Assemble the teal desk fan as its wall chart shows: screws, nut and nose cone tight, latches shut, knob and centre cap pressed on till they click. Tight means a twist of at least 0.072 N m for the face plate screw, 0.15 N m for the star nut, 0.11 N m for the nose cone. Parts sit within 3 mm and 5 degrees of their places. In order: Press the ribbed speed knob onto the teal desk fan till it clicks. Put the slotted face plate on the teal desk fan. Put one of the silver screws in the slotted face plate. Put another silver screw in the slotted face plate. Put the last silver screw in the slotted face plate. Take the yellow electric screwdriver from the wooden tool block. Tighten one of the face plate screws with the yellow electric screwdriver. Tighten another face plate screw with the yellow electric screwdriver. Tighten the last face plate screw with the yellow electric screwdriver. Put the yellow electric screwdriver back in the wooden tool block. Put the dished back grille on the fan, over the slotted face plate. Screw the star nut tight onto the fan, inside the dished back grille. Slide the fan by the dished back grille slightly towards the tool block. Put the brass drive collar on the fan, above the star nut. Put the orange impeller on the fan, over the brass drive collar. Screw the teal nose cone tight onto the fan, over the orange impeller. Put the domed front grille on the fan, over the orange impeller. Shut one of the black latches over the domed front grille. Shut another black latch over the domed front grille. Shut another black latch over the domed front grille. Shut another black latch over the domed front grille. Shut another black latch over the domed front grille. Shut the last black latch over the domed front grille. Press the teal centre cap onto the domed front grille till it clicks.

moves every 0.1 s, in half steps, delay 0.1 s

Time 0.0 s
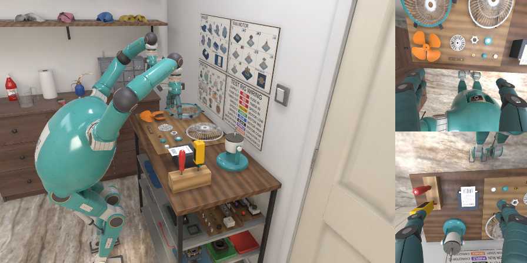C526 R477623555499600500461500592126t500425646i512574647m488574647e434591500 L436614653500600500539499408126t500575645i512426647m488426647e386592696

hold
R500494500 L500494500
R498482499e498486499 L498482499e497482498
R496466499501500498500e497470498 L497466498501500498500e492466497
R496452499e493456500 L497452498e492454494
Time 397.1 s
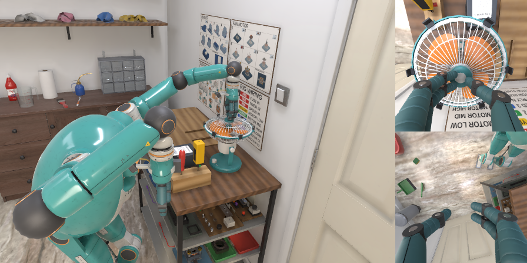C526 R481622389500600500492500600036t500473645i512526647m488526646e425597353 L544631566500600500472500596013t500516645i512485647m488485647e480597595

L500502500
L500504500
L500506500
L500510500
L500512500
L502514500
L502516502
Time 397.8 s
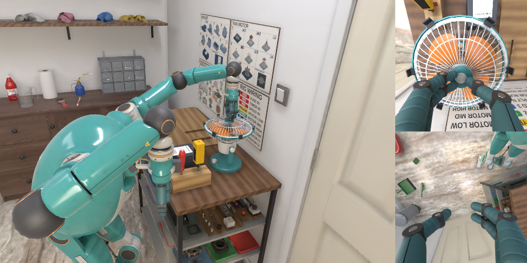C526 R481622389500600500492500600036t500473645i512526647m488526646e425597353 L544631566501600500472500596013t500516645i512486646m488486646e479597595

L502516502m500498501
Li500498501
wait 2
L500496502m500497501
L496474499t500505500i500493501m500492501
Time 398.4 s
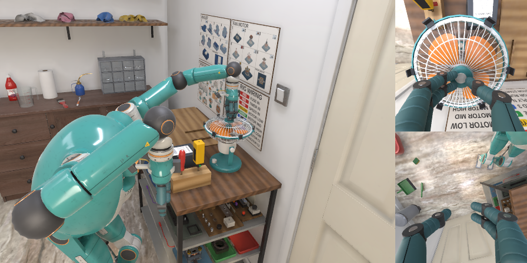C526 R481622389500600500492500600036t500473645i512526647m488526646e425597353 L544631566500600500472500596014t500516645i512485647m488485647e480597595

L483448491t500513500i500485500m500484500e491472493
L462436484t500521500i500480500m500480500e478460499
L435450474t500525500i500476500m500476500e461464516
L416476466t500527500i500474500m500474500e453476529
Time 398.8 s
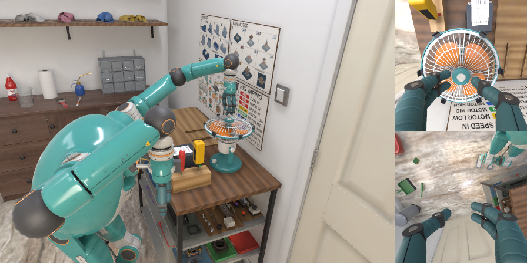C526 R481622389500600500492500600036t500473645i512526647m488526646e425597353 L536620562501600500472500596052t500535646i512466647m488466647e475591596

L407494463t500525500i500472500m500473500e452490535
L405502463t500527499i500473499m500472499e456498534
L405504461t500521500i500480500m500478499
L405504461i500487499m500486499
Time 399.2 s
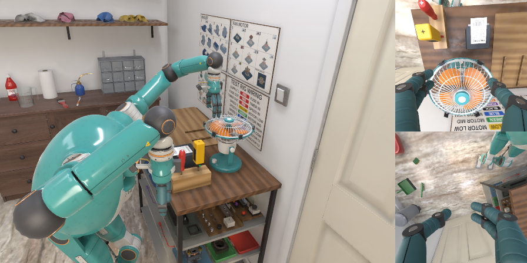C526 R481622389500600500492500600036t500473645i512526647m488526646e426597353 L516620555501600501472499596117t500567646i512434647m488433647e466590603

L413504464i500492499
L422504467t500505499m500498500
L435504474498500502500t500503500
L449504480t500502500i500499500
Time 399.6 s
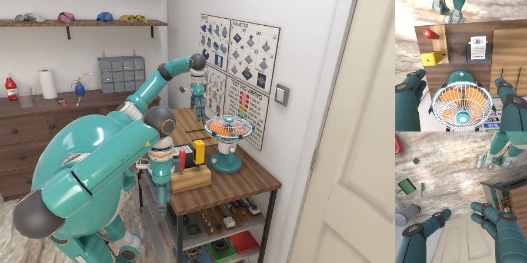C526 R481621389500600500492500600036t500473645i512526647m488526646e426597354 L499621548501600501472500596126t500575645i512426646m488426647e461590606

L470502487
hold
hold
hold
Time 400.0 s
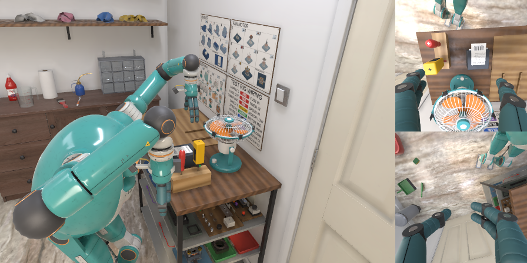C526 R481622389500600500492500600036t500473645i512526647m488526646e426597353 L495621546500600500472500596126t500575646i512426646m488426647e460590607

hold
hold
hold
hold
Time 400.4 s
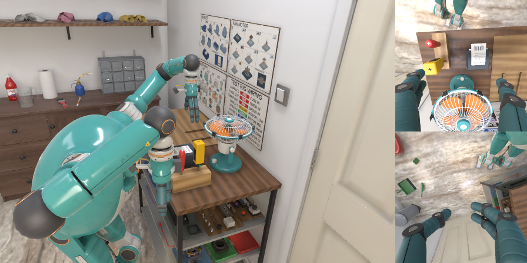C526 R481622389500600500492500600036t500473645i512526647m488526646e426597354 L495621546500600500472500596126t500575646i512426646m488426647e460590607

hold
hold
hold
hold
